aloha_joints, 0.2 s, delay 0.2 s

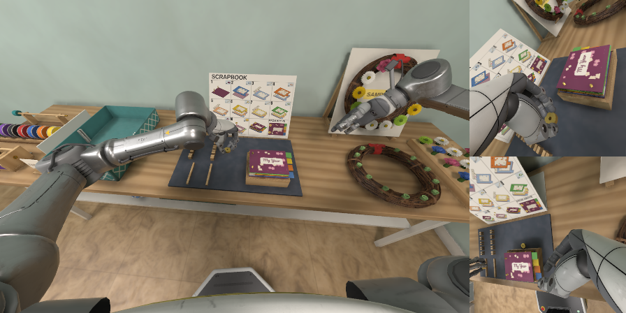R joints 49 87 -54 81 -45 79 -134, 545 -375 236, -38 86 -35, 57 -8 -82, 5, tips 16 35 135, 17 66 135, 7 47 80, -11 44 71. L joints 59 40 -56 125 52 -77 39, 565 0 134, 0 2 -100, -64 76 1, 17, tips 16 -32 134, 26 -65 135, 7 -66 135, -11 -46 60. Torso joints 672. Base. Head -3 48. Camera 134 -6 569, 67 -3 -75, -5 -100 0
[1.021, 0.692, -0.977, 2.175, 0.906, -1.336, 0.674, 0.17, 0.016, -0.032, 0.134, 0.026, -0.065, 0.135, 0.007, -0.066, 0.135, -0.011, -0.046, 0.060, 0.854, 1.524, -0.943, 1.417, -0.791, 1.373, -2.334, 0.05, 0.016, 0.035, 0.135, 0.017, 0.066, 0.135, 0.007, 0.047, 0.080, -0.011, 0.044, 0.071, 0.672, 0.000, 0.000, 0.000, -0.052, 0.837]

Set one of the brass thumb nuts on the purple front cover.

[1.172, 0.528, -1.005, 1.920, 1.203, -1.192, 0.215, 0.03, 0.017, -0.043, 0.132, 0.025, -0.060, 0.133, 0.007, -0.061, 0.133, -0.011, -0.046, 0.061, 0.854, 1.525, -0.942, 1.419, -0.790, 1.372, -2.333, 0.05, 0.016, 0.035, 0.135, 0.017, 0.066, 0.135, 0.007, 0.047, 0.080, -0.011, 0.044, 0.071, 0.672, 0.000, 0.000, 0.000, -0.052, 0.837]
